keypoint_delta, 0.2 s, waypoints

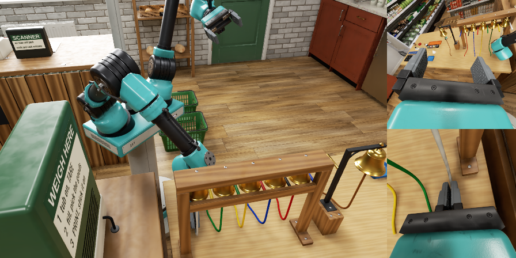R -2 757 506, 13 61 -78, -99 0 -17, 5. L 118 294 988, 47 20 -86, -81 48 -33, 94. Camera 1619, -1 60 80, 100 1 0

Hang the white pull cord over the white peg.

R500500500495500499504500500 L500500500
